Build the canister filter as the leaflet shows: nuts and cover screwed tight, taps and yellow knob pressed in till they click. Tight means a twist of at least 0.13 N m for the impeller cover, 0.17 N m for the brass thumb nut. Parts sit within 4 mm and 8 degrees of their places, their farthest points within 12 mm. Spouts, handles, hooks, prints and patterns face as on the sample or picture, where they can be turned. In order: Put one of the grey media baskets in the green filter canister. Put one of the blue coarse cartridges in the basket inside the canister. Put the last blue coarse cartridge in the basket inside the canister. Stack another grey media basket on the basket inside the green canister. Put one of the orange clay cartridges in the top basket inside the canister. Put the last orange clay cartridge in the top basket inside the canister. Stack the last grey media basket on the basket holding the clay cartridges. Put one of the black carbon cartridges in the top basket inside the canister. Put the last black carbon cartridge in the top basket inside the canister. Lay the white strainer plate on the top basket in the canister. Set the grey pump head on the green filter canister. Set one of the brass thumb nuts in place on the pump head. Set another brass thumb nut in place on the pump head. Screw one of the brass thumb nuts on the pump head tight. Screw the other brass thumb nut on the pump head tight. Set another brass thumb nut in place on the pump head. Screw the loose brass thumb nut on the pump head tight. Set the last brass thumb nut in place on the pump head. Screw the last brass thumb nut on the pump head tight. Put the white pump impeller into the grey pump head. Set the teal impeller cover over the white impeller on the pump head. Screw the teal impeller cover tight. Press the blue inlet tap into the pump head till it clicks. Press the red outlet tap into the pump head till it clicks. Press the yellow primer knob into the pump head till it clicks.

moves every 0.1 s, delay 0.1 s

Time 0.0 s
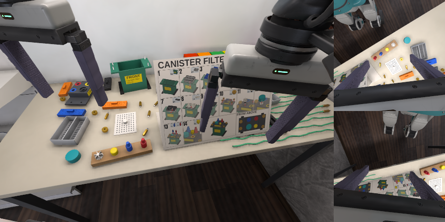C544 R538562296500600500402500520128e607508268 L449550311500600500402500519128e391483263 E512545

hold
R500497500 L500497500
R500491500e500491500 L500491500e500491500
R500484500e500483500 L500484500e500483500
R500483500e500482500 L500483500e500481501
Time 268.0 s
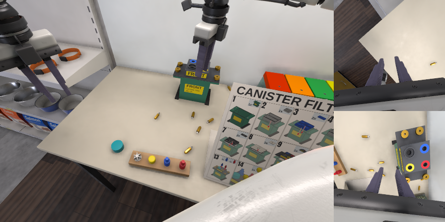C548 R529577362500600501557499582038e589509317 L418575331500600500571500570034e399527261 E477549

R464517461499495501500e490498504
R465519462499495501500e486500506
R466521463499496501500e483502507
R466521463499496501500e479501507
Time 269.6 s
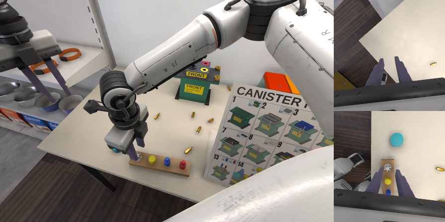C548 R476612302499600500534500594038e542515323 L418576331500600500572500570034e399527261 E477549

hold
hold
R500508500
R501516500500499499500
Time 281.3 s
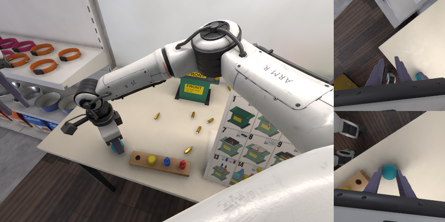C548 R455622315499600500443500582043e526530320 L388579322500600500572500570034e387530249 E477549

R521474520500492500500 Le500497500
R527472526500490500500
R530472529499489499500
R532472531499489499500
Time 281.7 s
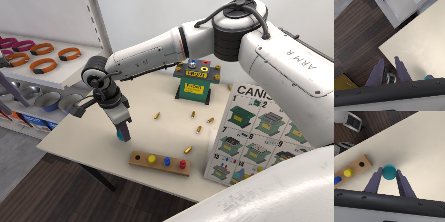C548 R464610324499600500433500574043e539522324 L388579322500600500572500570034e387529249 E477549

R532473532500488499500
R532474532501488499500
R532474532500489499500
R532474532500489500500e527489500
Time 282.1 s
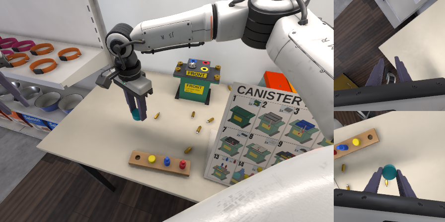C548 R478599338500600499421500561043e552518325 L388579322500600500572500570034e387529249 E477549

R533475532500489500500
R533475532500489499500
R532475533500488499500
R533476533500488499500
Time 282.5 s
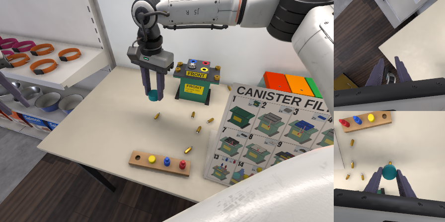C548 R492587353500600499412500547043e563515325 L388579322500600500572500570034e387529249 E477549

R533477533501489500500
R533477533501489500500
R534479533500489499500
R534481534500488499500
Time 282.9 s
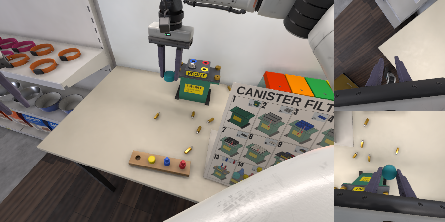C548 R509576369500600498404500529043e568514324 L388579322500600500572500570034e387529249 E477549

R535485535501488499500
R534495534501489499500
R532505531501490499500
R523509524501492499500
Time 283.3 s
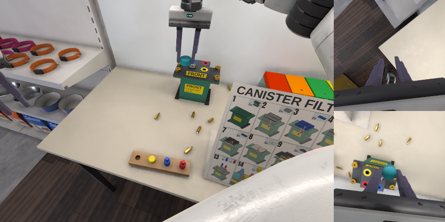C548 R522573383500600499401500514043e567515325 L388579322500600500572500570034e387529249 E477549

R515507515501495500500
R507504507500497500500
hold
hold
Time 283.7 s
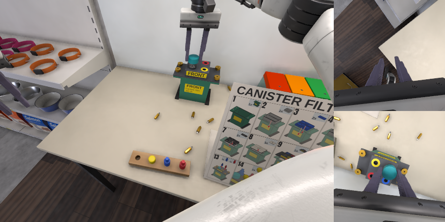C548 R528575388500600499400500507043e566517325 L388579322500600500572500570034e387529249 E477549

hold
R500505499501500500500
R499510499
R500511500
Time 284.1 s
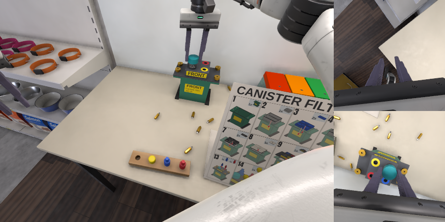C548 R528577388500600500400500507043e567518325 L388579322500600500572500570034e387529249 E477549

R500510500
R500508500e501500500
R500506500
R499503500
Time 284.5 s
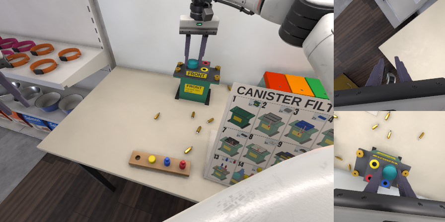C548 R528581388500600499400500507043e568518325 L388579322500600500572500570034e387529249 E477549

hold
hold
R500502500500523500500
R500502500500546500500
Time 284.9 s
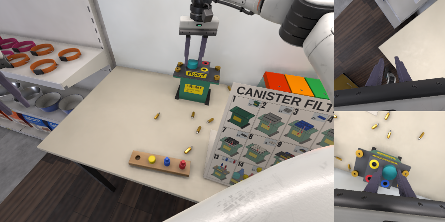C548 R528581388500600500402500520043e568518325 L388579322500600500572500570034e387529249 E477549

R500503500500554500500
R500503500500555500500
R500503500500555500500
R500503500500555500500
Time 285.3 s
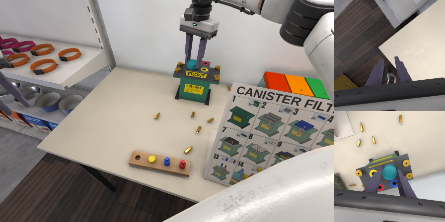C548 R528581388500600499440500580043e568518325 L388579322500600500572500570034e387529249 E477549

R499503500501554500500e502496499
R499503500501554500500
R499503500500555501500
R499502500501555501500
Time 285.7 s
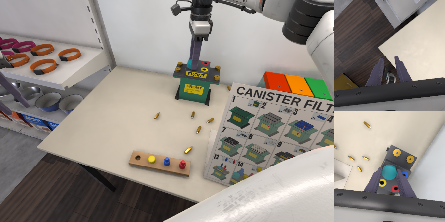C548 R528581388500600499517501598043e568517325 L388579322500600500572500570034e387529249 E477549

R499502500501555500500
R499502501501555500500
R499503501501555500500e499495499
R499503501501555500500
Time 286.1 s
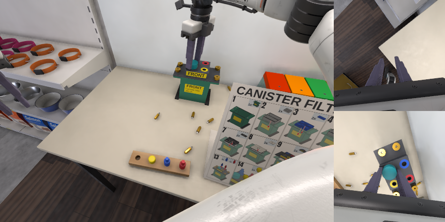C548 R528581388500600500584500554043e568515325 L388579322500600500572500570034e387529249 E477549

R499503501501555500500
R499503501501555500500
R499503501501554500500
R499503501500554500500
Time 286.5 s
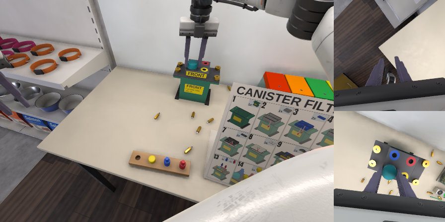C548 R527581388500600500597500474043e568514324 L388579322500600500572500570034e387529249 E477549

R500503501500555500500
R500503501501555500500
R500503501501555500500e497495500
R500503501500555501500
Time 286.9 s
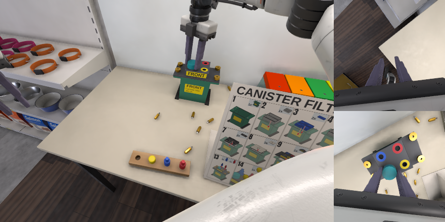C548 R527582388501600500547500412043e567513324 L388579322500600500572500570034e387529249 E477549

R500503501501555501500
R500503501501555500500
R501503501501555500500
R501503501501551500500
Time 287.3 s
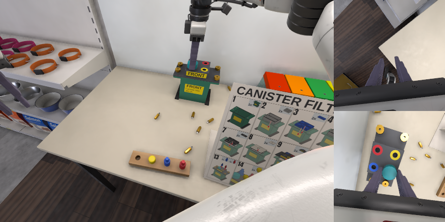C548 R527582388500600500457500410043e566512324 L388579322500600500572500570034e387529249 E477549

R501502501500532500500
hold
hold
hold
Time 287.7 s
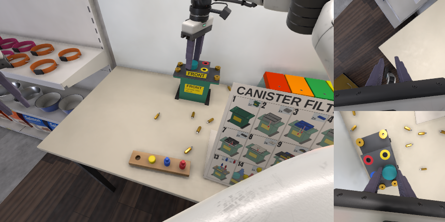C548 R527582388500600500434500425043e565512324 L388579322500600500572500570034e387529249 E477549

R500502500500501500510
hold
hold
hold
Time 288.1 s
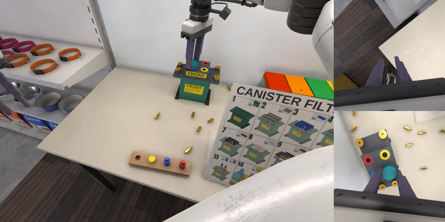C548 R527582388500600500433500426043e565512324 L388579322500600500572500570034e387529249 E477549

hold
hold
R500500500500488500500
R500500500500467500500
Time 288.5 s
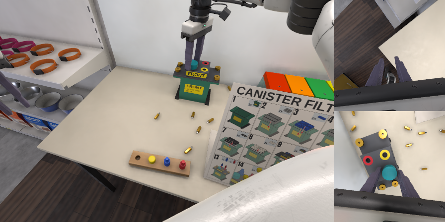C548 R527582388500600500439500421053e565512324 L388579322500600500572500570034e387529249 E477549

R500500500500453500500
R500500500500449500500
R500500499500449500500e502499499
R500500500501449499500
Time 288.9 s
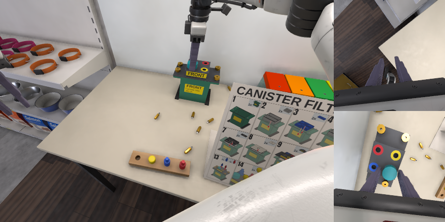C548 R527582388500600500518500402053e566513324 L388579322500600500572500570034e387529249 E477549

R500499500501449500500
R500500499500448500500
R501500500500448499500
R500500500500449499500
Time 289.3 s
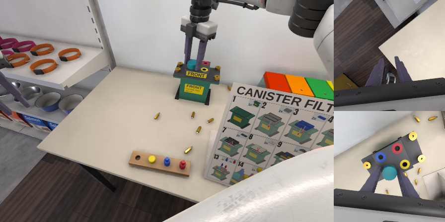C548 R527582388500600501577500436053e568514324 L388579322500600500572500570034e387529249 E477549

R500500500500449500500
R501500500500449500500
R500500500499449500500
R500500500500448499500
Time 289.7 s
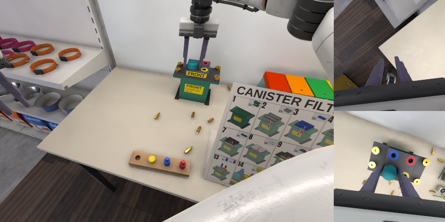C548 R527582388500600500600500508053e568515324 L388579322500600500572500570034e387529249 E477549

R500500500500448500500
R501500500500449500500
R501500501500449500500e499499500
R500500500500449500500
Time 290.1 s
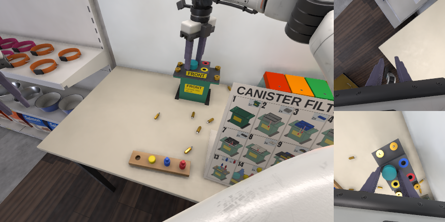C548 R528582388499600500565500576053e569516324 L388579322500600500572500570034e387529249 E477549

R499499500500449500500
R500500500500448499500
R500500501500448499500
R500500501500449500500
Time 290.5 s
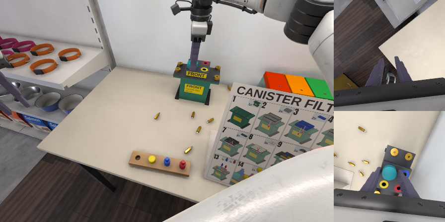C548 R528582388500600500491500600053e568517325 L388579322500600500572500570034e387529249 E477549

R500500500500449500500
R501500500500449499500
R500500500500448499500
R499500500499448500500
